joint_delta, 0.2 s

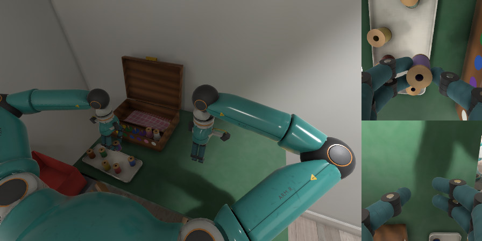R joints 132 80 -69 125 -63 97 85, 394 -180 962, 0 0 -100, -99 14 0, 24, tips 0 -21 146, 12 20 146, -12 20 147. L joints 126 80 -77 126 -73 89 65, 420 187 888, 1 1 -100, 99 -15 1, 18, tips 0 17 145, 12 -18 146, -12 -17 146. Torso joints 332. Base. Camera 1 -219 1479, 71 20 -68, 24 -97 -3

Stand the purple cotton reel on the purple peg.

R500500500500500500499499t500500500i500500500m500500500 L516467508452513522491485t500489496i500510497m500508497 B500500500
